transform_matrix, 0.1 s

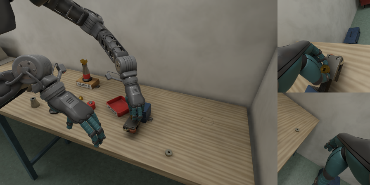R 459 -22 200, 0 0 -100, 100 0 0, 96, tips 15 -12 123, 21 106 124, 4 106 125, -13 107 122. L 502 222 78, -1 0 -100, -76 65 0, 20, tips 15 -30 124, 24 -65 125, 6 -65 125, -10 -42 56. Base. Camera 763 -307 597, -34 76 -56, 92 40 -1
right matrix: -0.001 1.000 0.000 0.459 1.000 0.001 0.001 -0.022 0.001 0.000 -1.000 0.200; gripper: 0.096; thumb: 0.015 -0.012 0.123; index: 0.021 0.106 0.124; middle: 0.004 0.106 0.125; ring: -0.013 0.107 0.122
left matrix: -0.652 -0.758 -0.006 0.502 -0.758 0.652 -0.004 0.222 0.007 0.002 -1.000 0.078; gripper: 0.020; thumb: 0.015 -0.030 0.124; index: 0.024 -0.065 0.125; middle: 0.006 -0.065 0.125; ring: -0.010 -0.042 0.056
base: 0.000 0.000 0.000

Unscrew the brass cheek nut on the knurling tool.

right matrix: -0.001 1.000 0.000 0.459 1.000 0.001 0.000 -0.023 0.000 0.000 -1.000 0.200
left matrix: -0.346 -0.938 -0.004 0.502 -0.938 0.346 -0.006 0.219 0.007 0.002 -1.000 0.079; gripper: 0.005; thumb: 0.017 -0.044 0.120; index: 0.023 -0.059 0.124; middle: 0.005 -0.058 0.122; ring: -0.010 -0.043 0.056
